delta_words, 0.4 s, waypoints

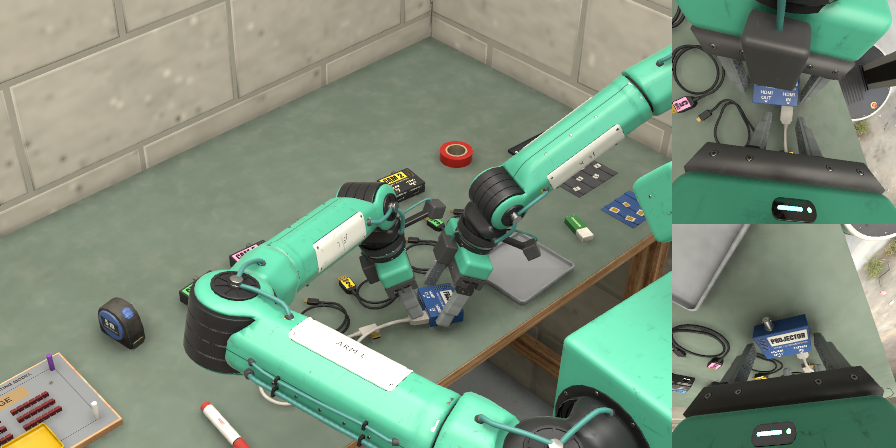R 141 1183 1292, -40 91 -5, 15 2 -99, 85. L 98 1163 1264, 34 94 6, 16 0 -99, 36. Camera 1209, -1 62 78, 100 2 0

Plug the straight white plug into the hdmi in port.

R right 8 up 29 away 1 tipaway 0 L left 13 up 65 near 2
